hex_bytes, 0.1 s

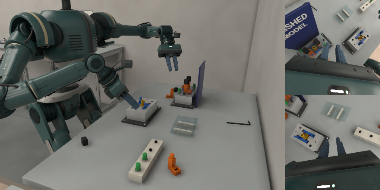R -28 321 762, 62 76 17, 27 0 -96, 24. L 151 264 1072, 16 77 -62, -97 0 -24, 21. Base. Camera 438, 0 35 94, 100 -1 0

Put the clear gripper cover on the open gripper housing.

800800800800800800C8C83283B84C7DC80082B722800800800
